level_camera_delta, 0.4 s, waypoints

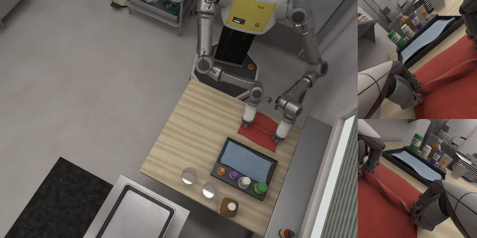R 490 1560 591, 11 99 -4, -38 0 -92, 1, tips 17 38 134, 25 54 136, 7 57 135, -11 52 132. L 646 1559 504, 9 100 -4, 41 0 91, 0, tips 17 -41 135, 25 -58 136, 7 -57 136, -11 -52 132. Base. Camera 1578, 4 93 37, 100 -4 0

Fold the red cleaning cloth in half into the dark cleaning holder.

R500481500500500500499t502519494i497489495m500495498r500499500 L501481500500500500499t502481493i498511495m499508497r500500500 B500500500
